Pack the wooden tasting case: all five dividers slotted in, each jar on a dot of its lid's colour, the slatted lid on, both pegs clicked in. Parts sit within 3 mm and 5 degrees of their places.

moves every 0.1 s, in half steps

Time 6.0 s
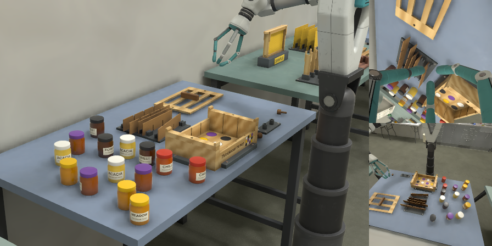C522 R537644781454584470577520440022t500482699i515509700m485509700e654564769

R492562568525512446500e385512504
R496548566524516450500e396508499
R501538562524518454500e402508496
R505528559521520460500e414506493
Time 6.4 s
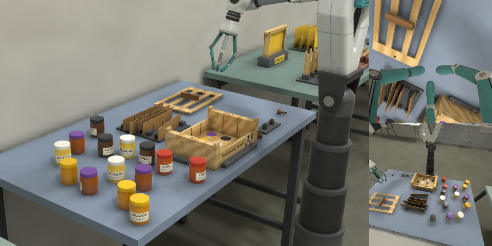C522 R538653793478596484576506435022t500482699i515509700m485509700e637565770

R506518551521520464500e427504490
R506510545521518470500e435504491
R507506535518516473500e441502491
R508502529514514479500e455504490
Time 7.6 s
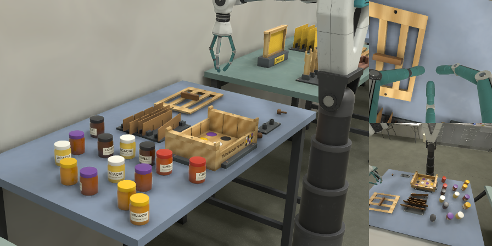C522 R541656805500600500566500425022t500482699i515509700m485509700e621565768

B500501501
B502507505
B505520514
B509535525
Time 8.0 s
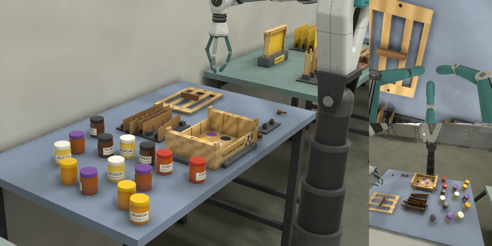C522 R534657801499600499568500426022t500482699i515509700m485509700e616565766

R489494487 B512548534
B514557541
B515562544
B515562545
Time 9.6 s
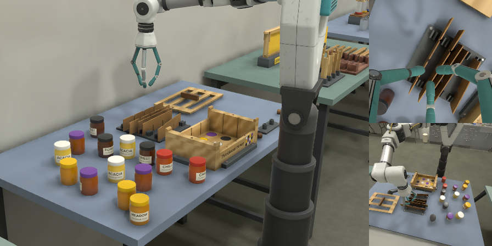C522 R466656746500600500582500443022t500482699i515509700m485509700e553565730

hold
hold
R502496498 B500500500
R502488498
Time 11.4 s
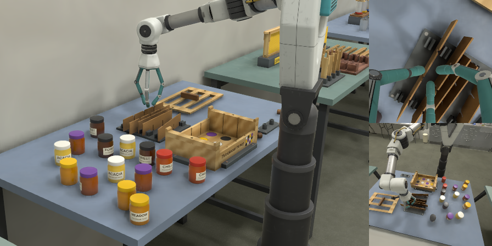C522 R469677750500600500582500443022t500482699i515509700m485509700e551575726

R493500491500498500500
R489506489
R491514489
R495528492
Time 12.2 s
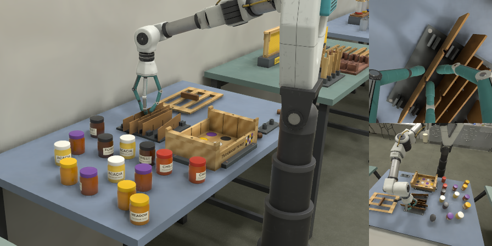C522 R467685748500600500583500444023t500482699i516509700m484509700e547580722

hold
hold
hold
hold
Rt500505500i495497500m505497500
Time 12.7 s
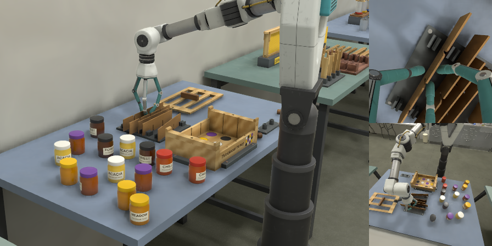C522 R467686749500600500583500444023t500482699i516509700m484509700e547580722

hold
Rt500505500i495497500m505497500
Rt500505500i495497500m505497500
Ri495497500m505497500
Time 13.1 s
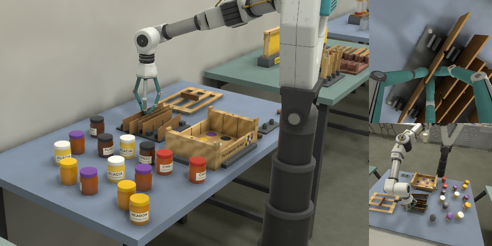C522 R467686749500600500583500444008t500490699i509505700m491505700e547580722

Rt500505500i495497500m505497500
Rt500499500i494497499m506497499
R502496496t500503499i495497498m505497498
Rt500511496i488492494m512492494
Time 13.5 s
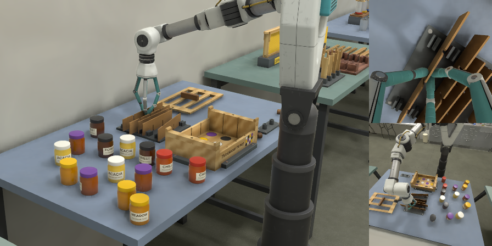C522 R467686749500600500583500444002t500490700i505503700m495503700e547580722

Rt500518493i480488489m520488489
R502486496t500520492i477487488m523487488
R502468496i477487488m523487488
R502442498
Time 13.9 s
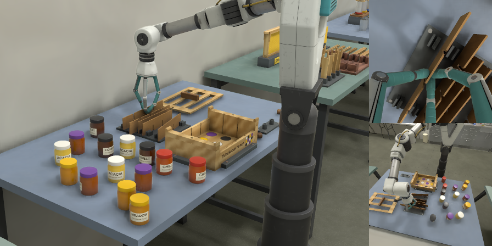C522 R467684748500600500583500444000t500492699i504503699m496503699e547580722

R502420498
R504404496
R504398494
R515400485500500498500
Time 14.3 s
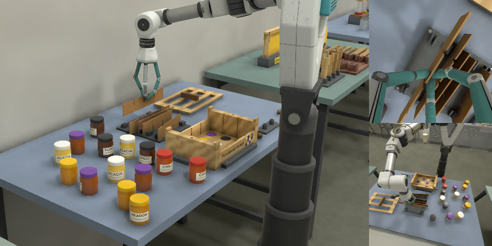C522 R467669748500600500583500444000t500492699i504503699m496503699e551573727

R530408472
R558426449
R591452423
R617474401
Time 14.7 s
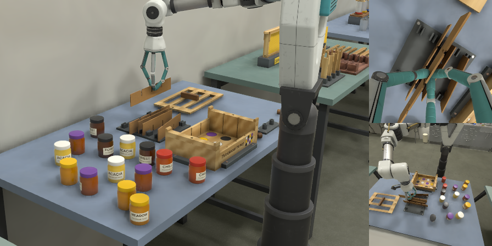C522 R477658740500600501583500444000t500492699i504503699m496503699e562566734

R628488390
R632494387e616480530
R632498385
R634498385
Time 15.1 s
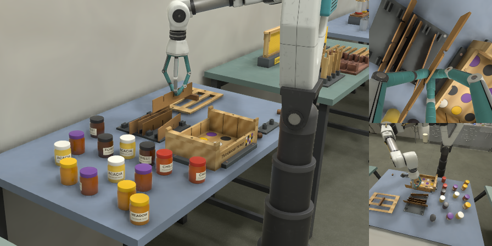C522 R498658722500600501583501444000t500492699i504503699m496503699e581562739

R634498385
R634498385
R632498385498502500500
R630498386
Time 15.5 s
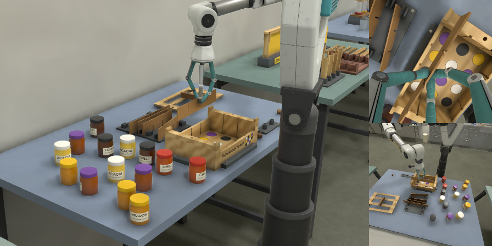C522 R520658704499600500582501443000t500492699i504503699m496503699e596561740

R628498390
R610508407
R576522434
R541528461
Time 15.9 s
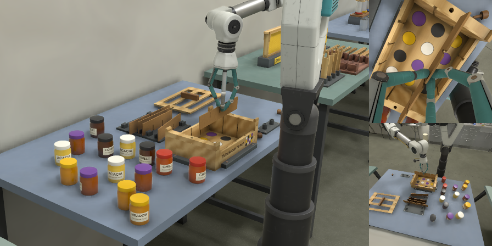C522 R537660690499600500582501443000t500492699i504503699m496503699e605561740

R517522483
R505510492
hold
hold
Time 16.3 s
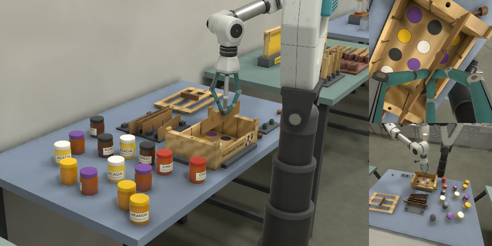C522 R538662689500600500582500443000t500492699i504503699m496503699e605562740

hold
R502508496502500500500e498494500
R502516494504500500500
R502520494506500501500
R501520494
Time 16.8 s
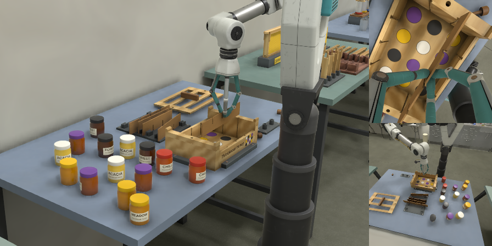C522 R538664688500600501582501443000t500492699i504503699m496503699e603562740

R501514494
R501510494
R500510496
R500514496500500502500
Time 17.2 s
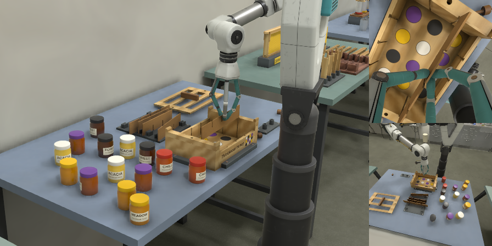C522 R538667688500600502582502443000t500492699i504503699m496503699e602563740

R502526498498500502500
R504538500496500504500
R504556500
R502568500
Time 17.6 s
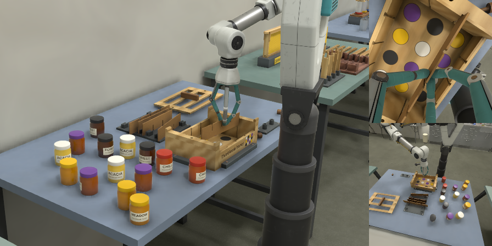C522 R539673688498600500582502443000t500492699i504503699m496503699e602564740

R500572498
R500568498
R502552498
R502536496
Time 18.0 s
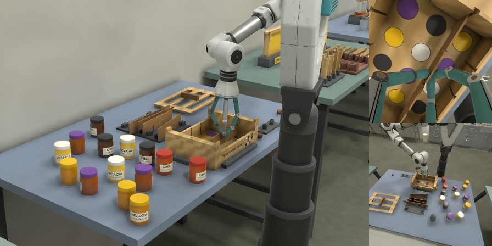C522 R539684688498600500582501443000t500492699i504503699m496503699e599569739

R500518496
hold
hold
hold
Rt500514495i483490492m517490492
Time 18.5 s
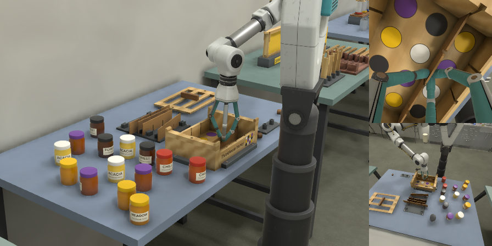C522 R539687688498600500582502443000t500491699i504503699m495503699e598570739

R502496498t500505499i494496498m506496498
Rt500499500i501500500m499500500
R500494498t500499500i501501500m499501500
Rt500499499i501501499m499501499
R500492498t500498499i502501499m498501499
R502478496t500494500i506503500m494503500
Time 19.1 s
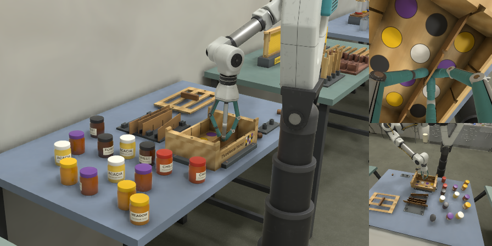C522 R538686688498600500582502443005t500489698i507505698m493505698e598570739

R500462498t500491501i509504501m491504501
R492442503t500494501
R479432514
R449444538i502501500m498501500
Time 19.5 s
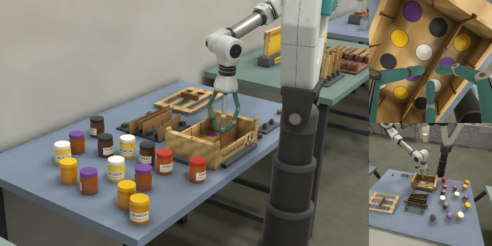C522 R537677690498600500582502443022t500481700i515509700m485509700e601567739

R418464563e478482504
R395486584500500498500
R382496592
R378500594
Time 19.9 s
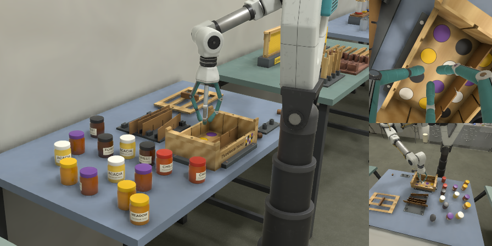C522 R520675703499600500582501443024t500481700i516509699m484509700e594566740

R378502596
R378500596500500500500
R380502596
R378500596e411512483
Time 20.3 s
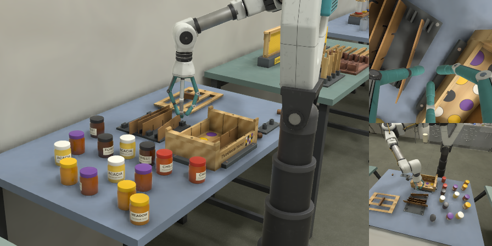C522 R499675720500600499582500443024t500481700i516509699m484509700e582569738

R380502594502500500500e404516476
R382502592
R390502587502500500500
R412500569
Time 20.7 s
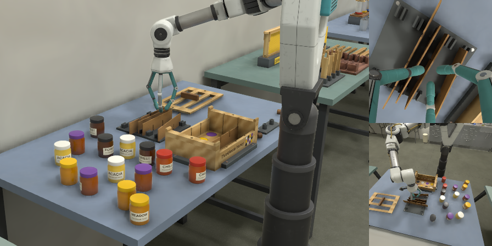C522 R480676735501600499582499443024t500481700i516509699m484509700e565571734

R438498549
R466498525
hold
hold
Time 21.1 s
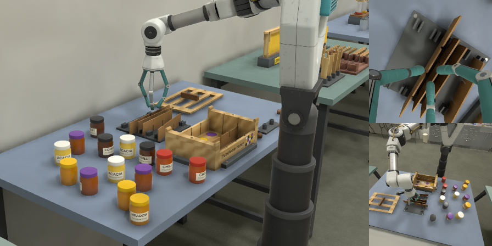C522 R474676740500600500582499443024t500481700i516509699m484509700e557573730

hold
hold
R502508500t500502500i498499500m502499500
R502518500t500505499i494496498m506496498
R502532500t500502500i499499500m501499500
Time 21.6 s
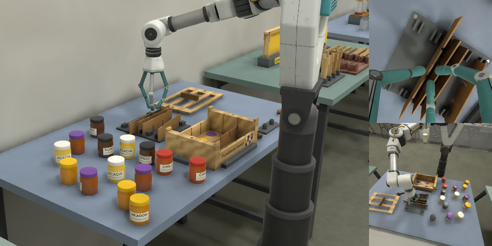C522 R474678741500600500582500443016t500485699i512507699m488507699e557574730

R500538498
R502536498
R502528496
R502516496
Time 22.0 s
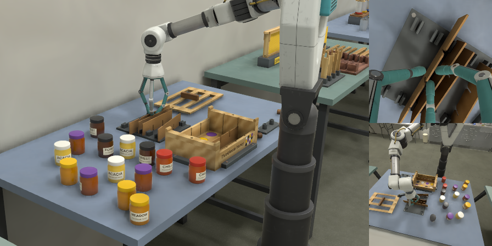C522 R474684741500600500582500443019t500484699i514508699m486508699e556577728

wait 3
R500496498
hold
hold
Rt500505500i496498500m504498500
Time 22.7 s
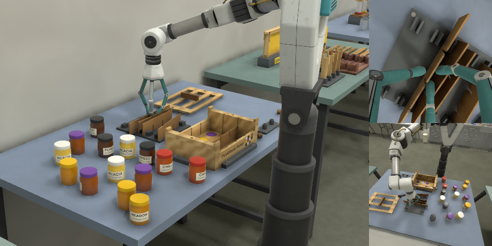C522 R473685741500600500582500443019t500484699i514508699m486508699e555578728

hold
Rt500505500i496498500m504498500
Rt500505500i496498500m504498500
Rt500505500i496498500m504498500
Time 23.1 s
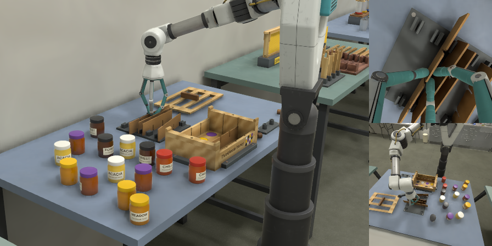C522 R473685741500600500582500443007t500491700i509505700m491505700e555577728

Rt500505500i496498500m504498500
Rt500500499i500499500m505497500
hold
Rt500502499i499498499m502498499
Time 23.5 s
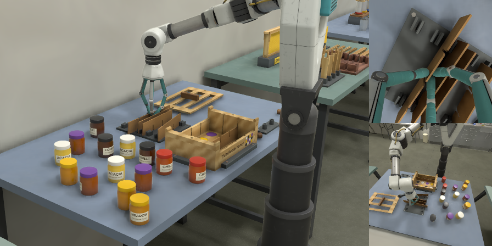C522 R473685741500600500582500443004t500490699i508505700m495504700e555577728

Rt500511497i490494496m507495496
Rt500518494i481489492m515490492
Rt500521491i477485488m522485488
R502486496i479485489
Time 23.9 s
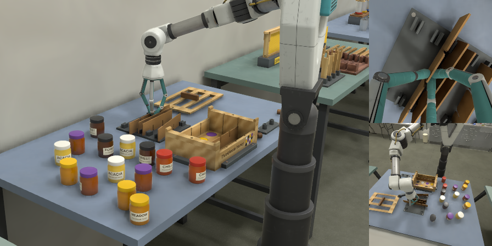C522 R473685741500600500582500443000t500494699i504504699m496504699e555577728

R502468496m521484488
R502442498i480484489
R502418498
R502402496
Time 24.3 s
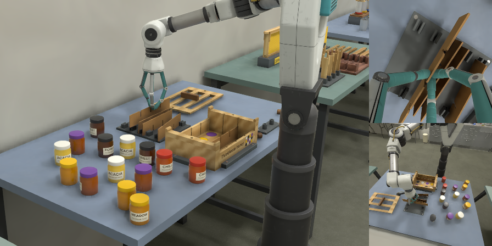C522 R474676741500600500582500443000t500494699i505504699m496504699e557574730

R504396494
R515400483
R535408469
R567428443t500519493i481483489m520483489
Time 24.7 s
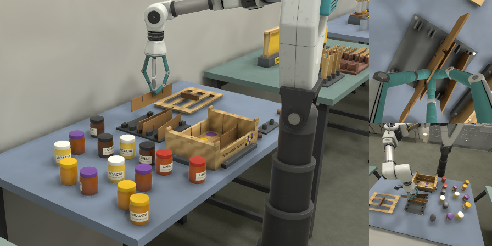C522 R477661738500600500582500443000t500494699i505504699m496504699e563566734

R599454418
R621476398e606474531
R634490389
R636496385m518484489
